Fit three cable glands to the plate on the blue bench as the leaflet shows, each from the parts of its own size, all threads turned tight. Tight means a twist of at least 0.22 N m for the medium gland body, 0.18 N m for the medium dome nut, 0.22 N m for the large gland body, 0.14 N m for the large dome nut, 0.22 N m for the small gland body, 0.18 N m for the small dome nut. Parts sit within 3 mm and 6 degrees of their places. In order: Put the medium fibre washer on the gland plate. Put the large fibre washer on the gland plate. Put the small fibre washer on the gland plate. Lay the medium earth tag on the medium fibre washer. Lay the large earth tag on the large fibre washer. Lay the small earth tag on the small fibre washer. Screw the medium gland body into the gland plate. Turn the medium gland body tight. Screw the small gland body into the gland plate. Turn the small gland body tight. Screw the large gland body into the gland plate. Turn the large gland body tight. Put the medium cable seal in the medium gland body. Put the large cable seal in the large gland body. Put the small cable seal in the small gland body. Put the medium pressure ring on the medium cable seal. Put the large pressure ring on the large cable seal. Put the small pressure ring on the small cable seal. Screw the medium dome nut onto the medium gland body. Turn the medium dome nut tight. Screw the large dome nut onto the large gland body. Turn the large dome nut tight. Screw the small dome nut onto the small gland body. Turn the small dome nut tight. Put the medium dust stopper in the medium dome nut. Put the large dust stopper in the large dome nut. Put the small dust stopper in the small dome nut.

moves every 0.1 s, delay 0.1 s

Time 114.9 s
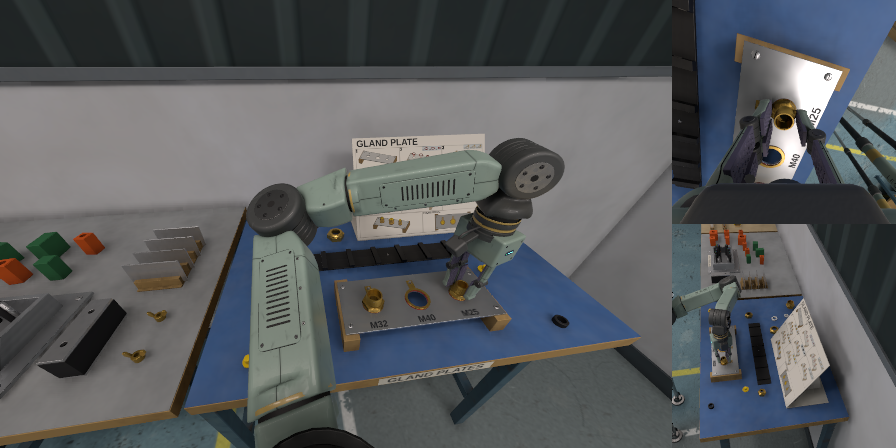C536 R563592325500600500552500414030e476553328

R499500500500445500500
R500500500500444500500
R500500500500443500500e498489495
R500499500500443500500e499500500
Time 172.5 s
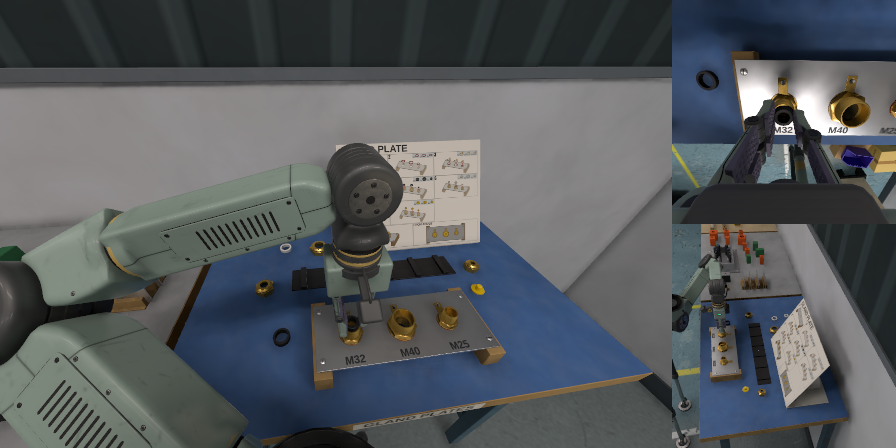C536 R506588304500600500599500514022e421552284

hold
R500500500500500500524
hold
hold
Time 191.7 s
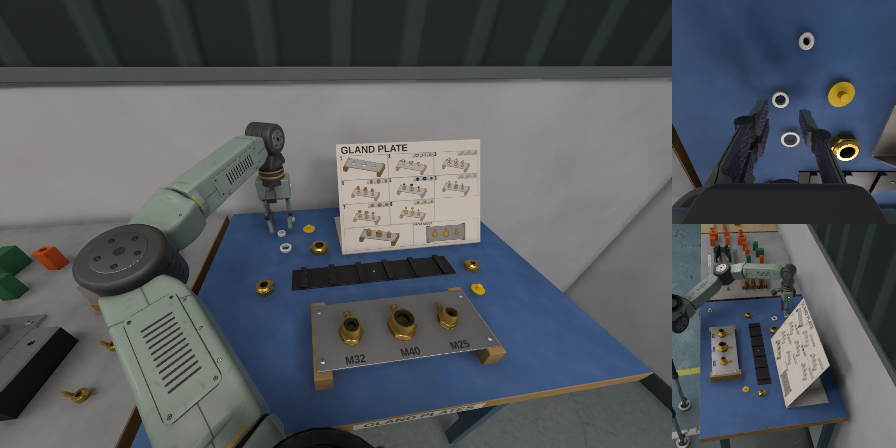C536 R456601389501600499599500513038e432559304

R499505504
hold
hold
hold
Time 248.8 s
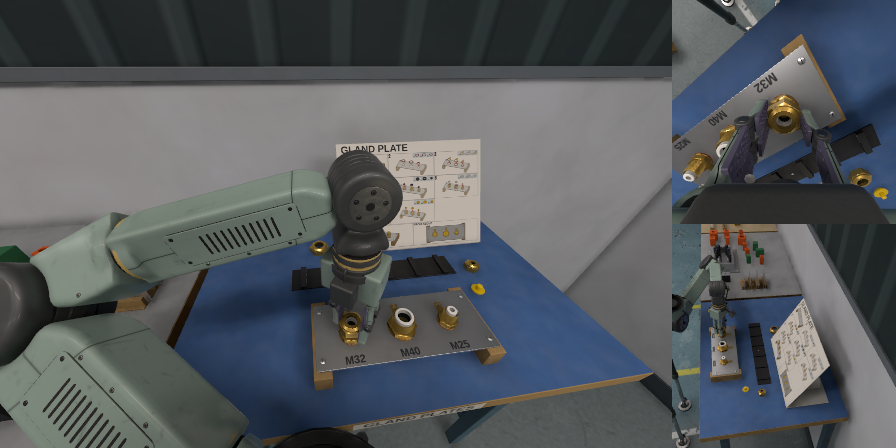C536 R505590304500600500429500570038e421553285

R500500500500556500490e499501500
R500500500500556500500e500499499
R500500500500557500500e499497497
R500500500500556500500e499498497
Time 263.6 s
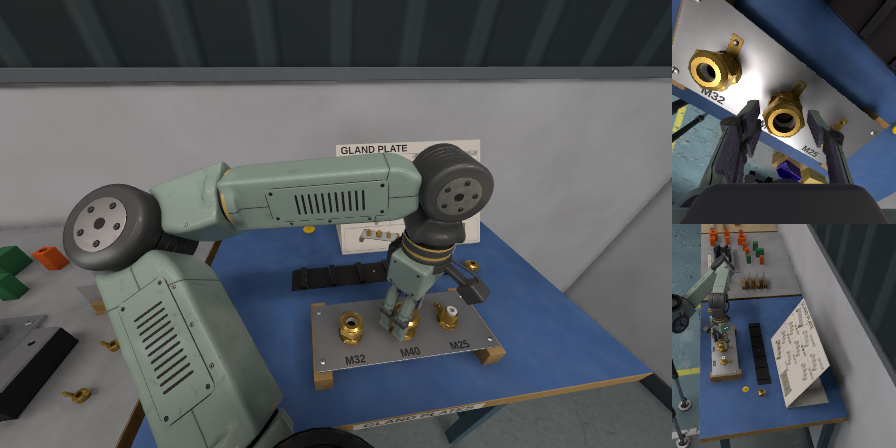C536 R529589307499600500559500581058e440543304

R500500500500443500500e500502501
R500500500500444500500e500504503
R500500500500444500500e499501500
R500500500500444500500e499499499
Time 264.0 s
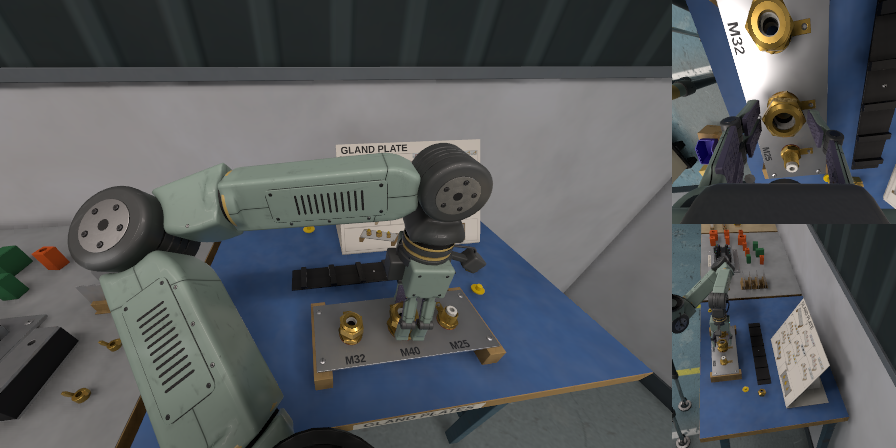C536 R529589307500600499482501598058e440543304

R500500500500443500500e499499499
R500500500500444500500e500500500
R500500500500443500500e500502501
R500500500500443500500e500501500
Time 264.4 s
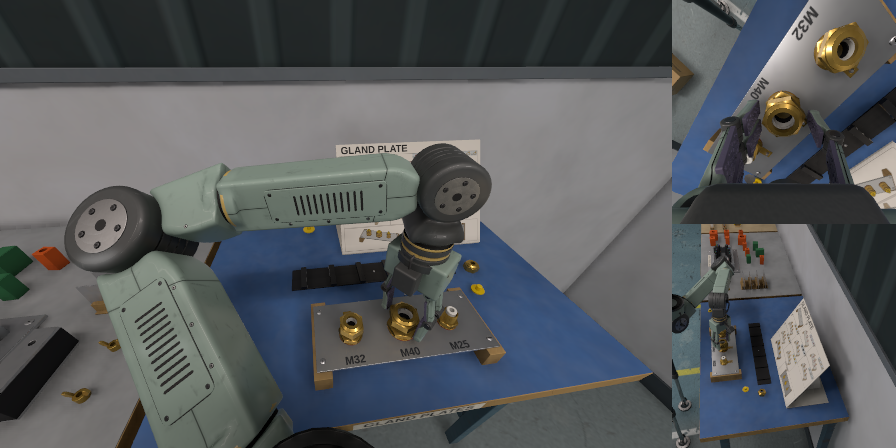C536 R529589307500600500415500553058e440543304

R500500500500444500500e500501501
R500500500500443500500e500498498
R500500500500443500500e500499499
R500500500500443500500e500498499
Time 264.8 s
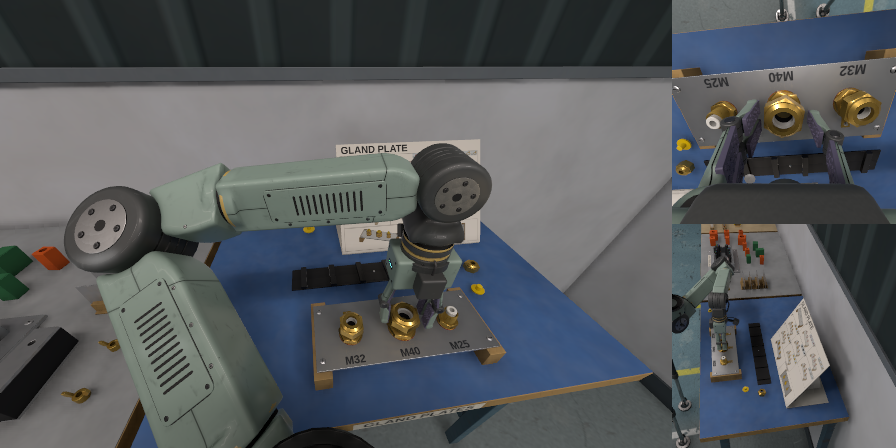C536 R529589307500600500403500476058e440543303

R500500500500443500500e500499500
R500500500500447500500e499490492
R500500500500467500500
R500500500500487500500
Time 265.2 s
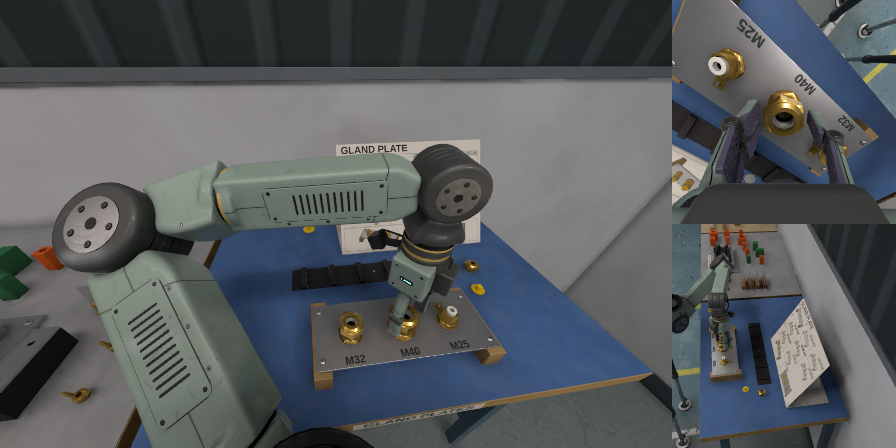C536 R529589307500600501441500419058e439540301

hold
hold
R500500500500506500484
R500499500500513500500
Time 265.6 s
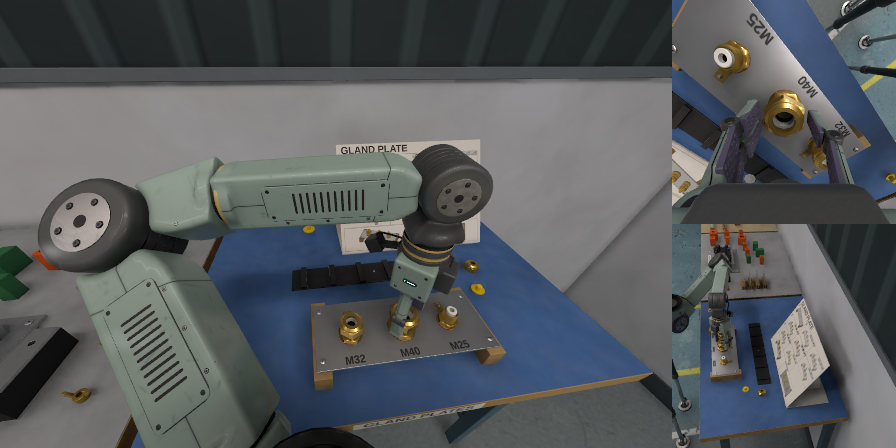C536 R529589307500600500438500421055e439540301

R500500500500522500500
R500500500500531500500e503523518
R500500500500543500500
R500501500500552500500e506526520
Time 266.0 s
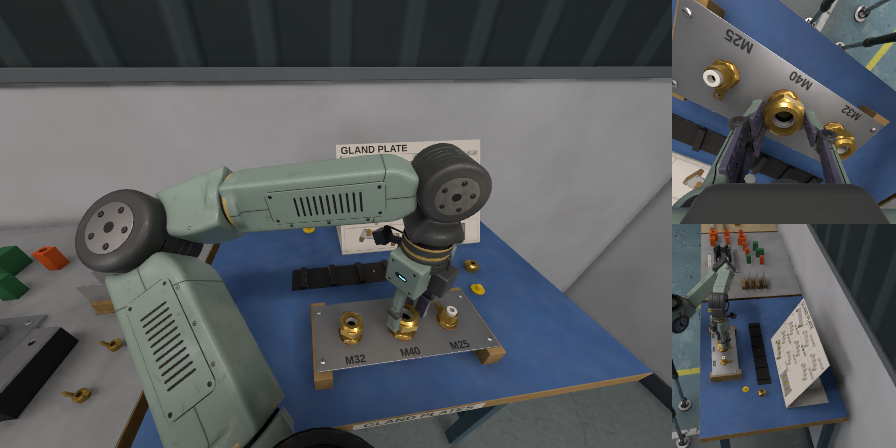C536 R529589307500600500412500452046e441548308

R500501500500556500500e505517513
R500501500500557500494e503510507
R500501500500557500500e501503502
R500501499500557500500e499498498
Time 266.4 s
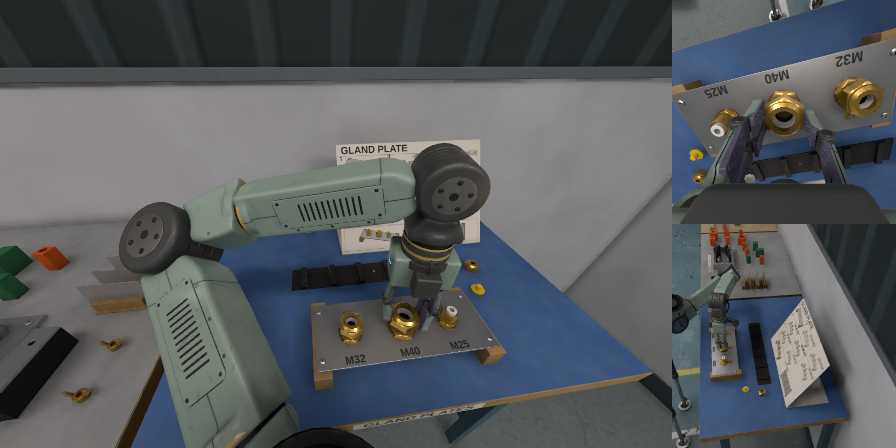C536 R529589307500600500408500540046e442553311

R499501500500557500500e499500499
R499501500500558500500e499498498
R499501500500557500500e501500500
R499501500500557500500e500499499
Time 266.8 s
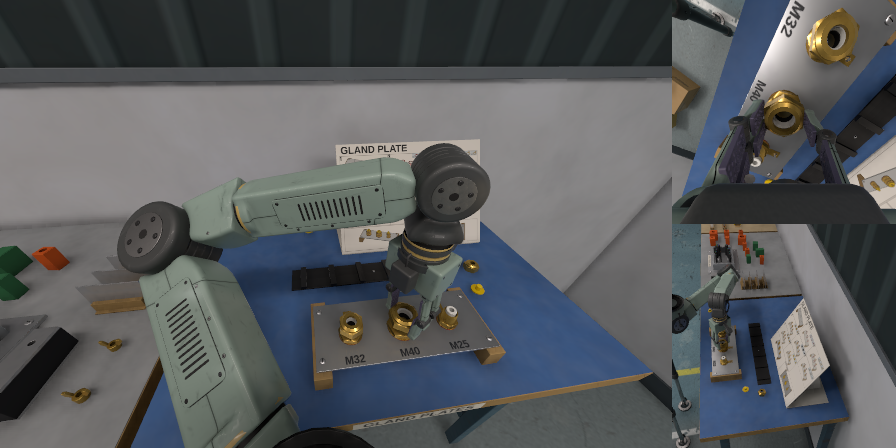C536 R529589307500600500458501591046e442552311

R499501500500556500500e500501500
R499501500500557500500e500500500
R499501500500556500500e500502501
R499501501501556500500e499499499
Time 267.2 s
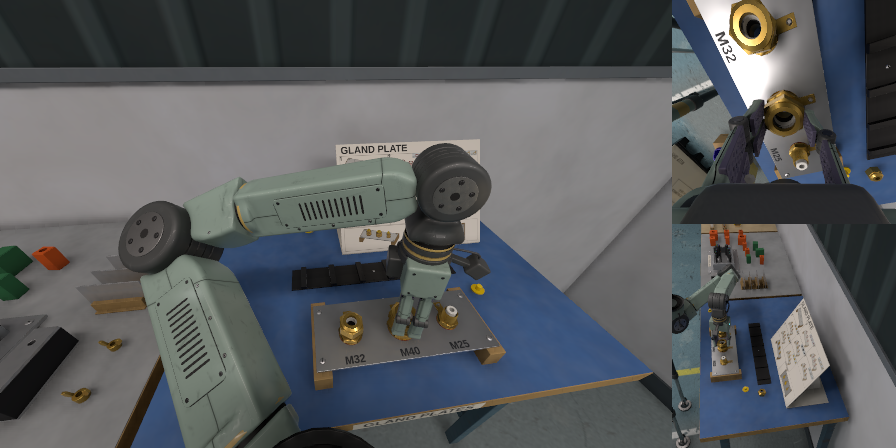C536 R529589307500600499537501593046e442553311

R499501501501556500500e500502501
R499501501501557500500e499501500
R499501501501557500500e499501500
R499501501501556500500e499499498
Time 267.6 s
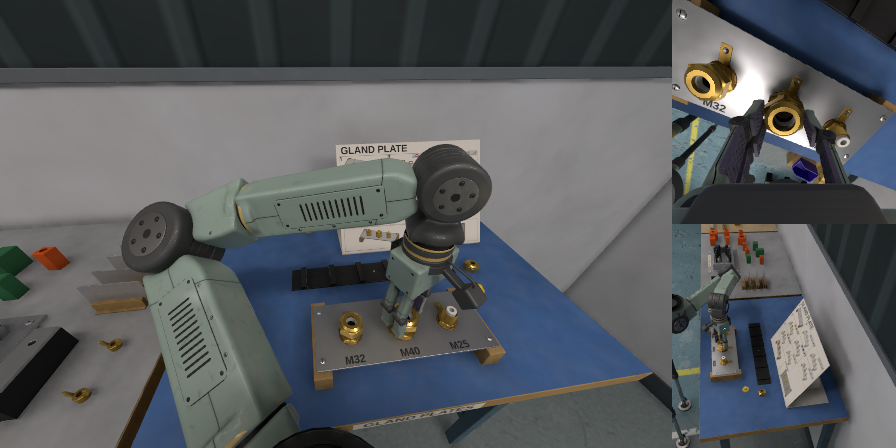C536 R529589307500600499593501537046e442553312

R499501501501558500500e498498497
R499501502501558500500e498499498
R500501502500556500500e498497498
R500501502500557500500e499501500
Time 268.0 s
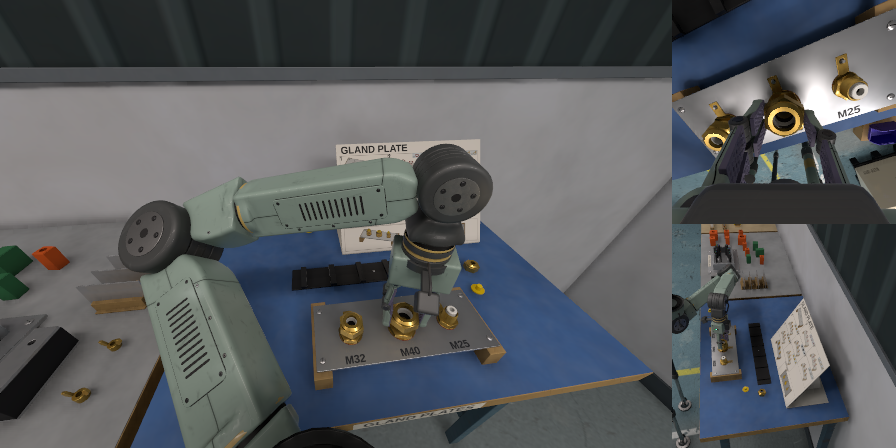C536 R529589307499600500590500457046e442552311

R500501501501556499500e500505502
R500500501501553499500e505516510
R500500501500535500500
R500500501500513500500
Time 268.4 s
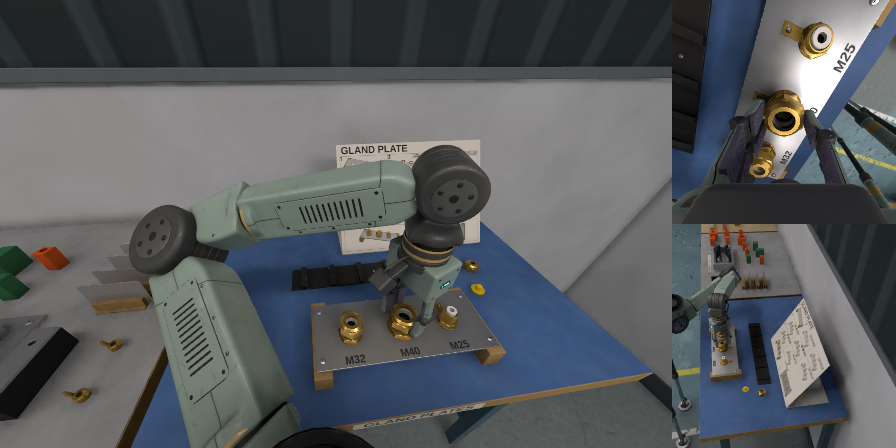C536 R529589307500600500542500409046e444557314

hold
hold
R501500501500494500512
R501500501500487500500
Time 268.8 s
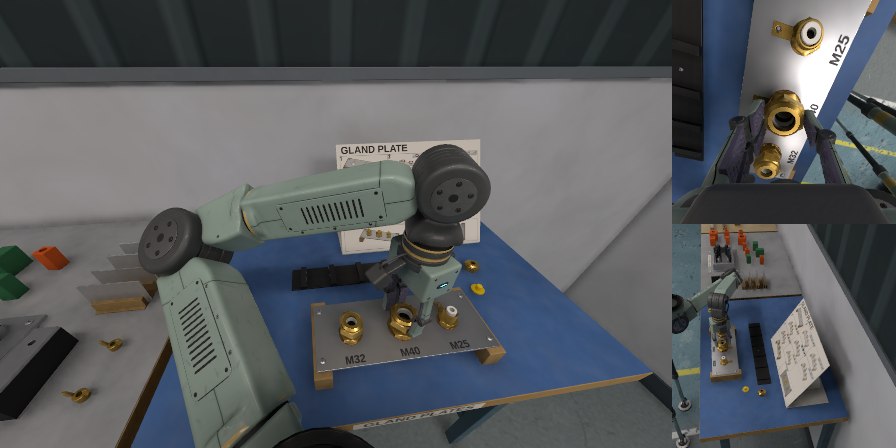C536 R529589307500600500544500410048e444557314

R500500501500478500500
R500500500500468500500e492478484
R500500500500457500500
R500500499500449500500
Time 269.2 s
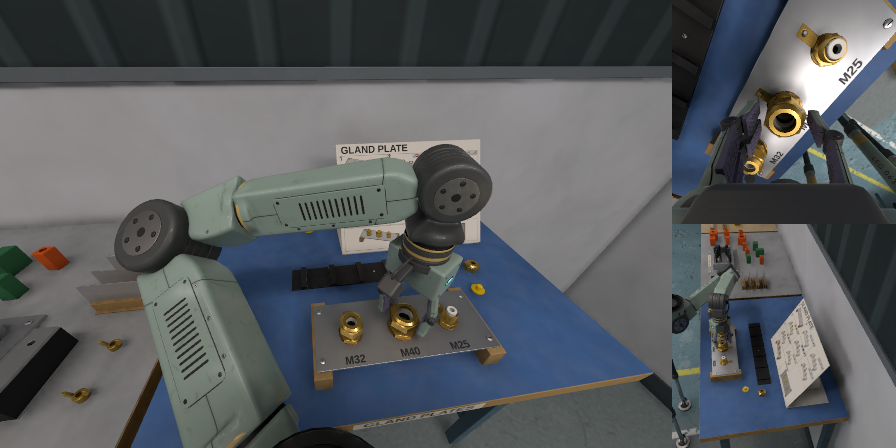C536 R529589307499600500576500435058e441548308

R500500500501444500500e495479483
R500500500500443500500e497491492
R500500500500443499500e499502500
R500500500500443499500e499502500
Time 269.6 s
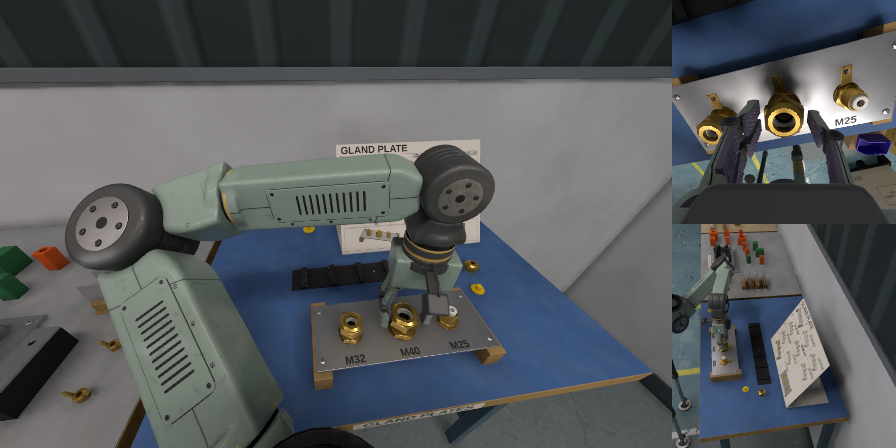C536 R529589307499600500599501511058e440543304

R500500500500443500500e500503502
R500500500500444500500e500499499
R500500500500444500500e500500500
R500500500500444500500e499499499
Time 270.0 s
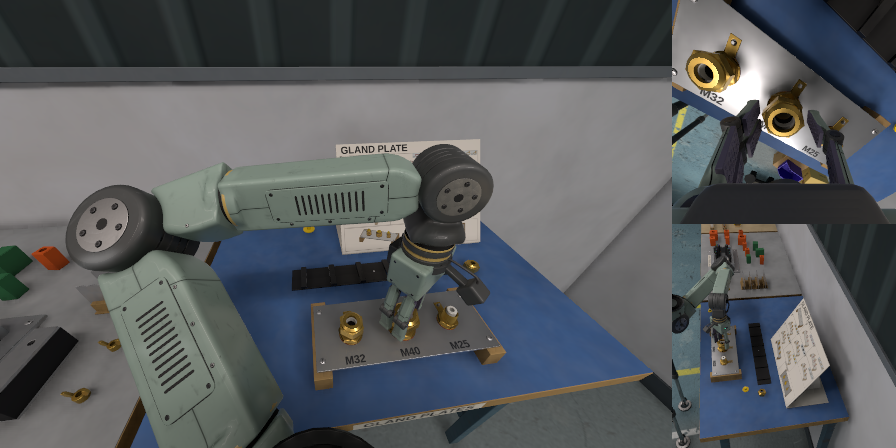C536 R529589307500600500560500580058e440543304

R500500500500444500500e500500500
R500500500500444500500e500502501
R500500500500443500500e499501500
R500500500500444500500e500502501
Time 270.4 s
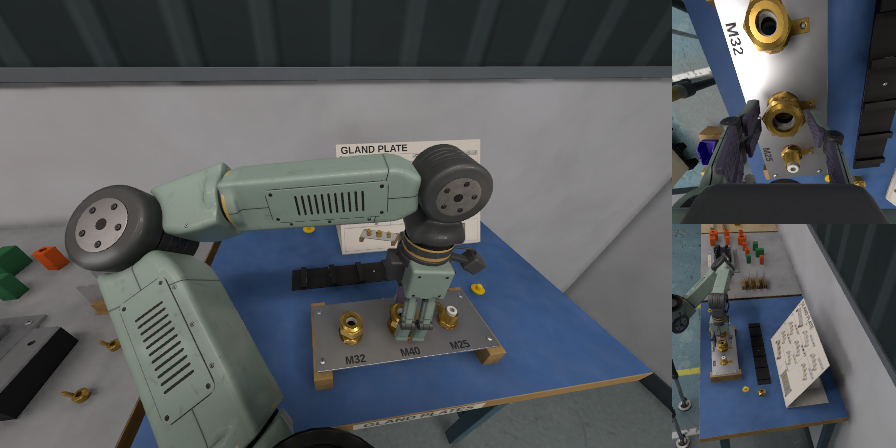C536 R529589307500600500483500598058e440543304

R500500500500444500500e499499499
R500500500500444500500e499500500
R500500500500443500500e499498498
R500500500500444500500e499500499
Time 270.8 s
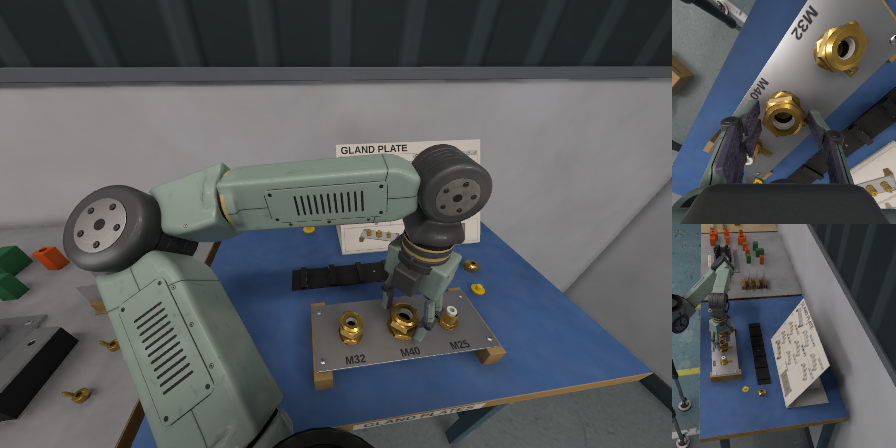C536 R529589307500600500417500556058e440543303

R500500500500443500500e500502501
R500500500500443500500e500501501
R500500500500443500500e500501501
R500500500500443500500e500503503
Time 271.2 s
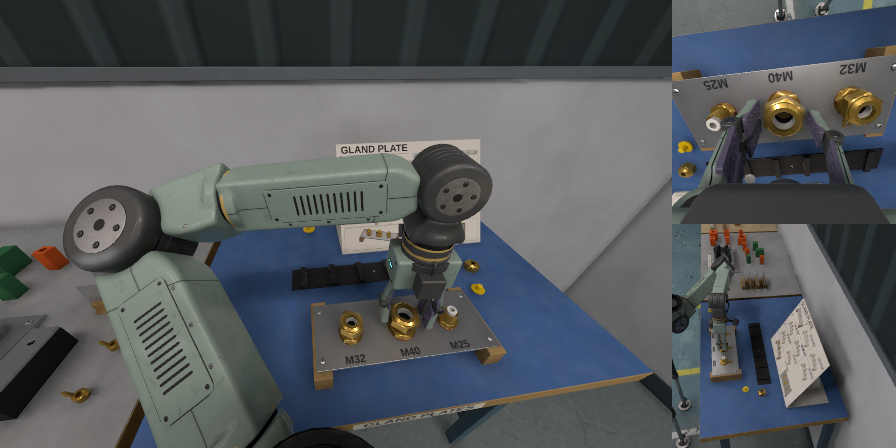C536 R529589307500600500403500477058e440543303

R500500500500444500500e500500500
R500500500500448500500e500497498
R500500500500466500500
hold
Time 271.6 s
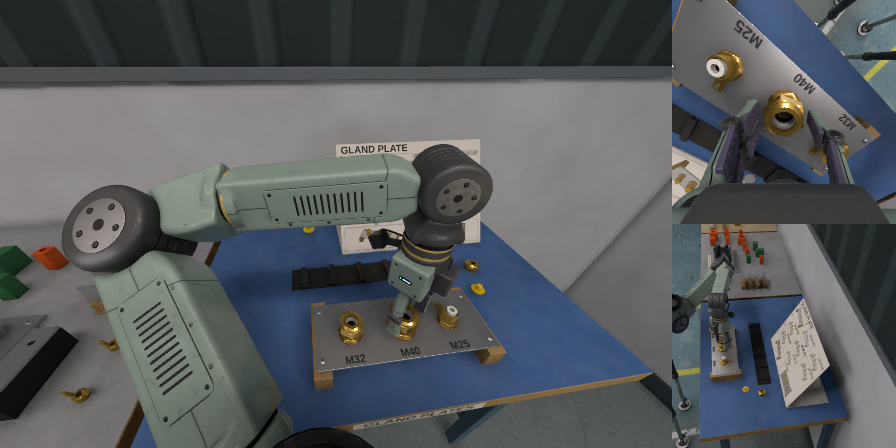C536 R529589307500600500439500421058e440542303

R500500500500498500500
hold
R500500500500501500484e500504503
R500500500500506500500
R500500500500512500500
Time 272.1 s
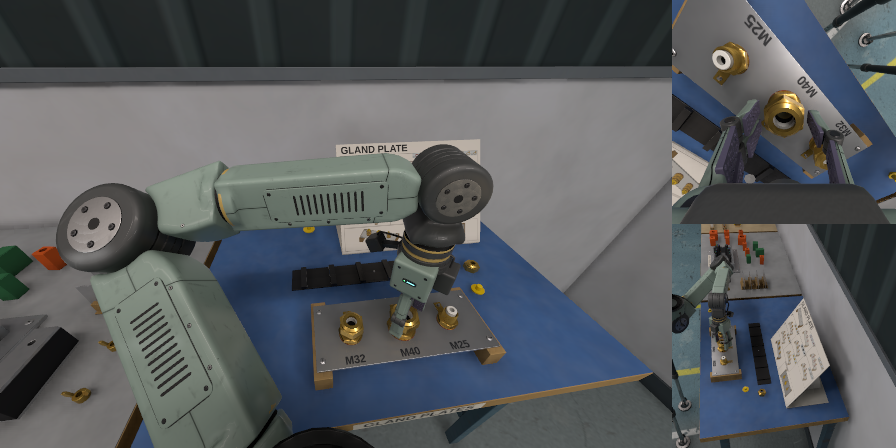C536 R529589307500600500440500420057e440543304

R500500500500522500500
R500500500500531500500
R500500500500543500500
R500500500500551500500e505520515
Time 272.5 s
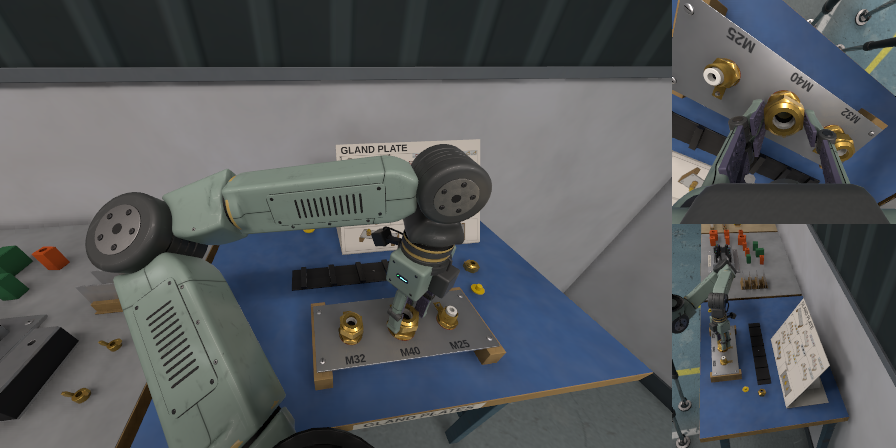C536 R529589307500600500416500446046e441550309

R500501500500556500494e502509506
R500501500500556500500e499499499
R500501500500557500500e499499499
R500501500500557500500e501503502
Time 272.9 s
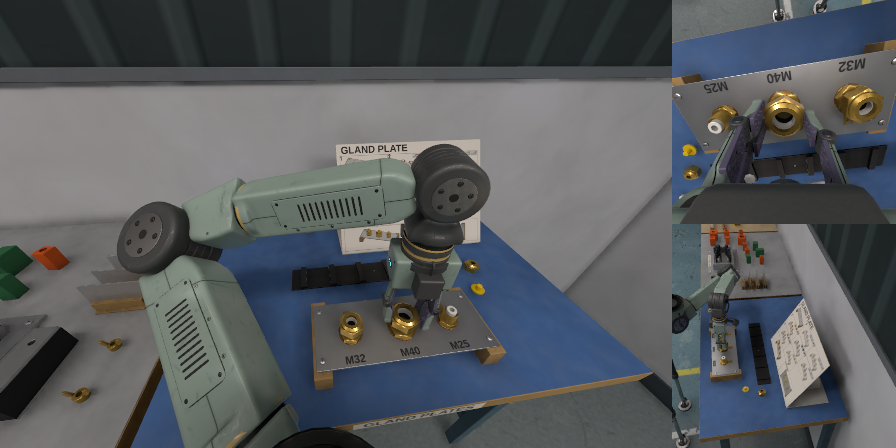C536 R529589307500600500403500523046e442552311

R499501500500557500500e501502501
R499501500500556500500e500501500
R499501500500557500500e500499499
R499501500500557500500e500499499
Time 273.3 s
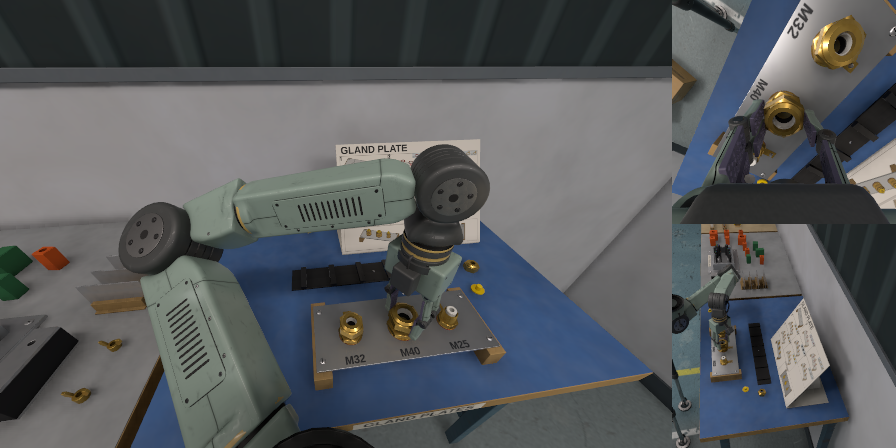C536 R529589307500600499450501587046e442553311

R499501500500557500500e500498499
R499501500500557500500e499497498
R499501500500557500500e500500500
R499501501501556500500e501504502
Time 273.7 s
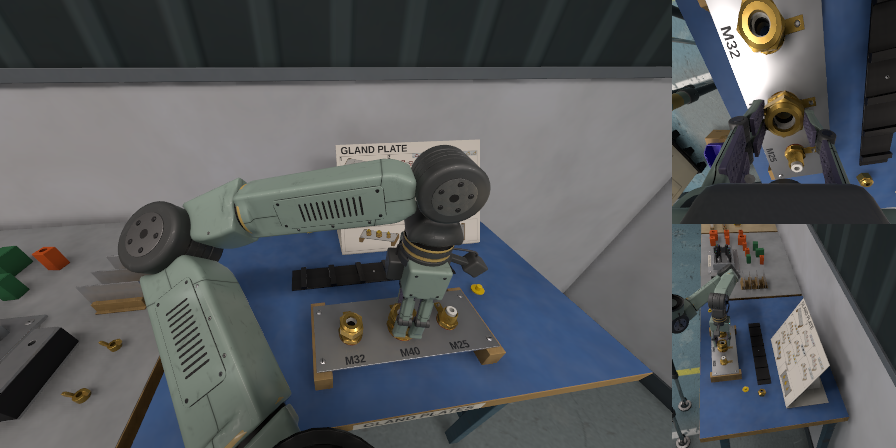C536 R529589307500600499530501595046e442552311

R499501501501556500500e501503501
R499501501500558500500e499499499
R499501501500557500500e499499499
R499501501501557500500e498497497
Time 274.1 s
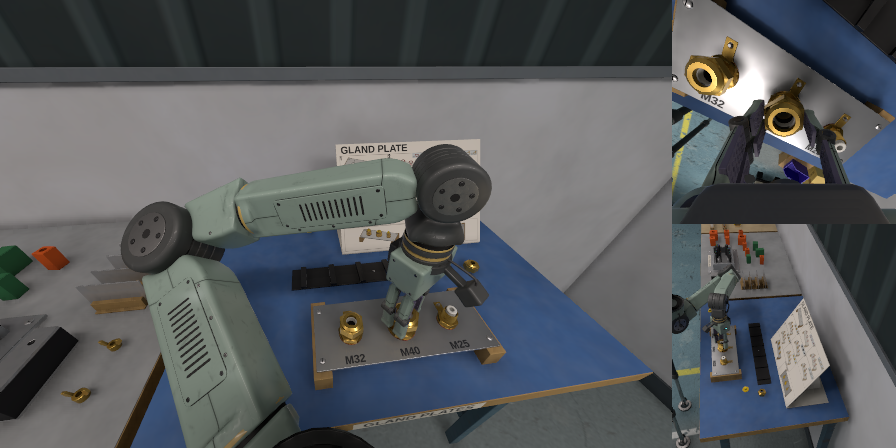C536 R529589307500600499590501544046e442553311

R499501501501556500500e500501500
R500501501501557500500e499499499
R500501501500558500500e499501500
R500500501500558500500e499499499
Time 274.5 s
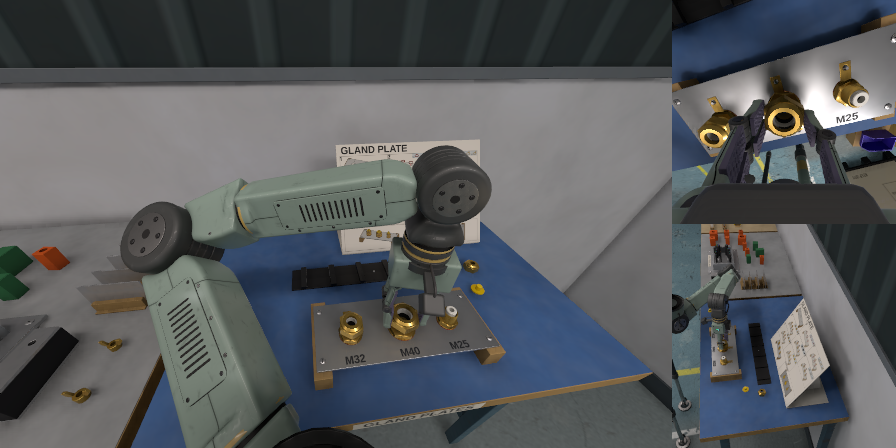C536 R529589307500600500590500456046e442552311

R500500501500558500500e499502501
R500500501500553500500e502507505
R500500501500534500500
R500500501500513500500
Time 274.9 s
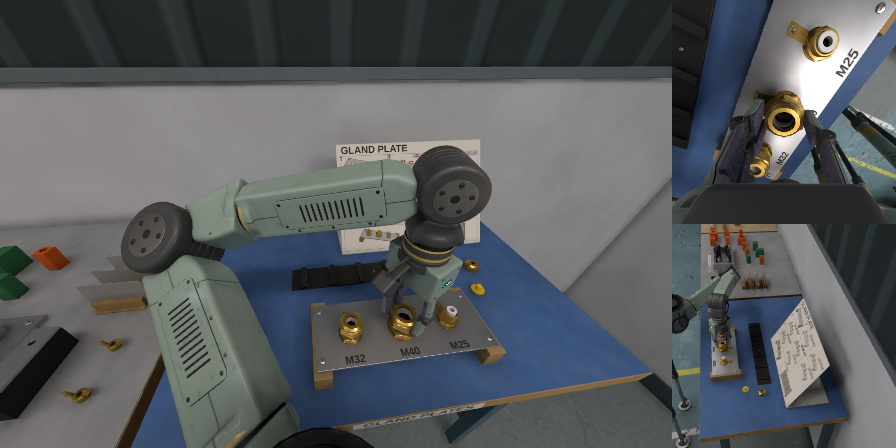C536 R529589307500600500542500409046e443555313

hold
hold
R500500501500493500512
R500500501500487500500
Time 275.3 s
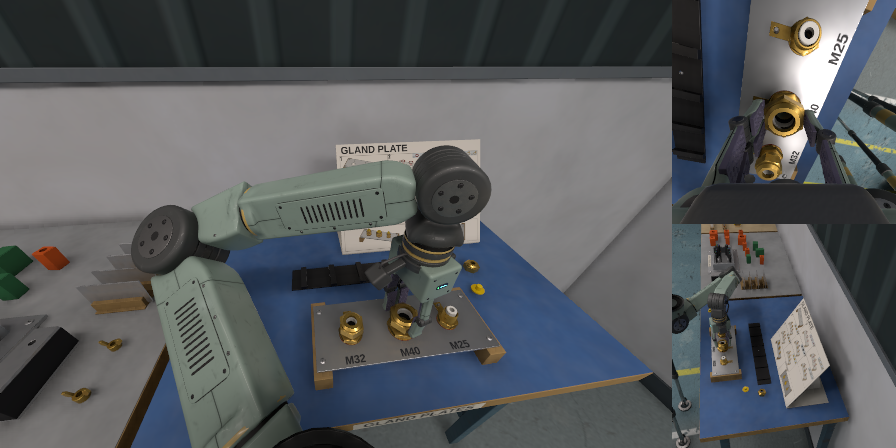C536 R529589307500600500538500408046e443555313

R500500500500477500500e493484488
R500500500500468500500
R500500500500457500500
R500500500500449500500e494475480
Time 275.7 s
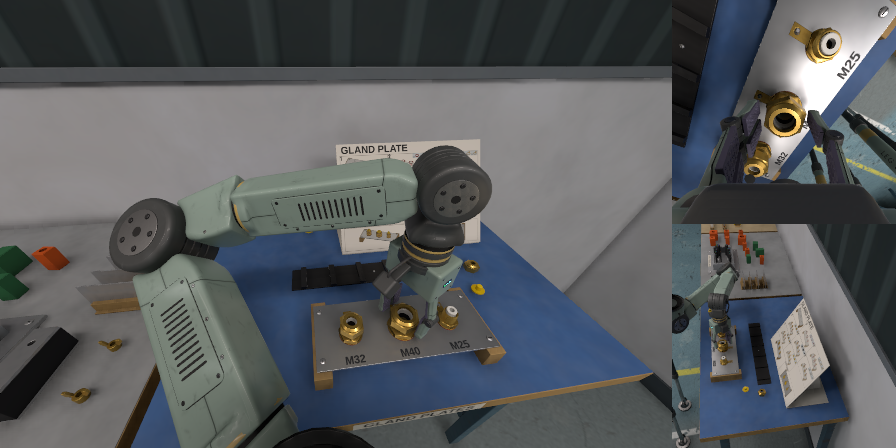C536 R529589307499600500569500428058e441547307

R500500500500444500500e497488490
R500500500500443499500e498496495
R500500500500444499500e499502500
R500500500500443500500e499499499
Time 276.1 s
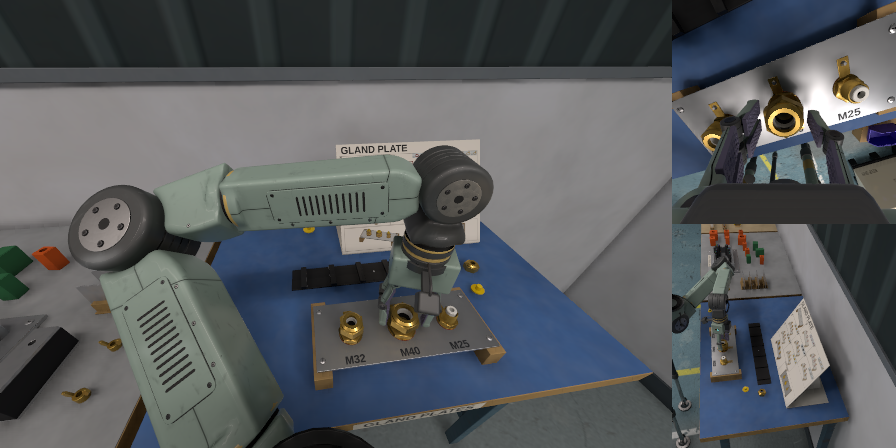C536 R529589307500600500600500498058e440543303

R500500500500442500500e500500500
R500500500500442500500e500502501
R500500500500444500500e500502501
R500500500500444500500e500502502
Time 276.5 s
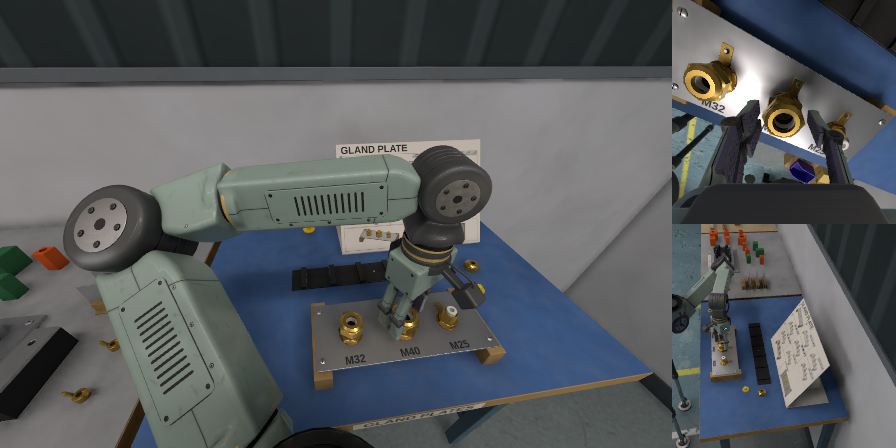C536 R529589307500600500570500572058e440543304

R500500500500443500500e500498499
R500500500500443500500e500500500
R500500500500443500500e500499499
R500500500500443500500e499500500
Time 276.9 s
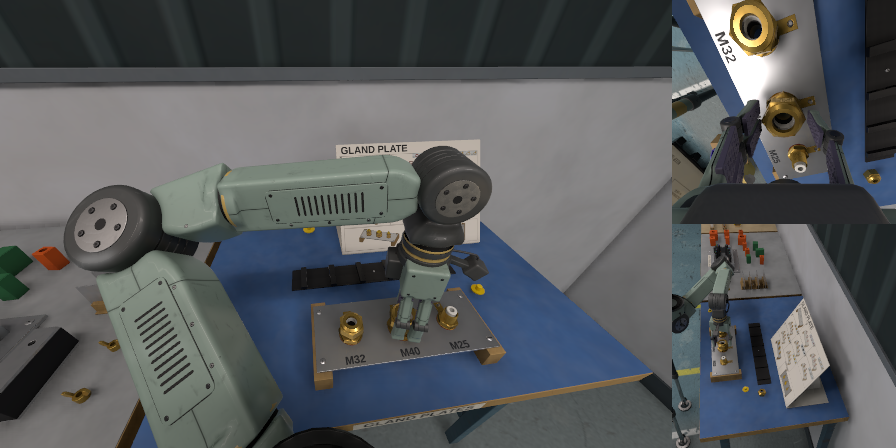C536 R529589307500600500496500600058e440543304

R500500500500443500500e500502501
R500500500500444500500e499502500
R500500500500443500500e500502501
R500500500500443500500e499498498
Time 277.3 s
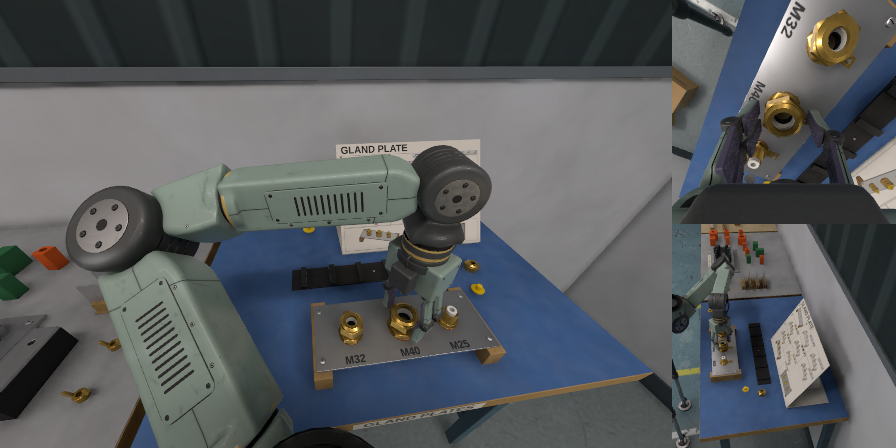C536 R529589307500600500424500565058e440543304

R500500500500444500500e499499499
R500500500500444500500e499499499
R500500500500444500500e500500500
R500500500500444500500e500501501
